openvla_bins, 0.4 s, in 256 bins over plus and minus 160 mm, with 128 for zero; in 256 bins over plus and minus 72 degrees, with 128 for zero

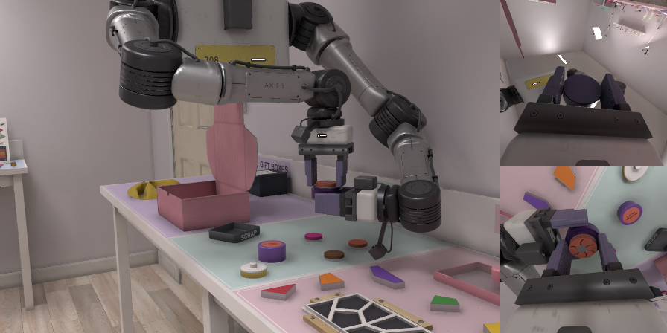R 147 25 1012, 3 99 13, -92 -2 40, 46. L 150 65 1017, -89 -3 46, -46 13 -88, 58. Base. Camera 1165, -3 -99 -13

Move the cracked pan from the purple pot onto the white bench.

128 128 128 128 128 128 109 128 128 128 128 128 128 131 128 128 128
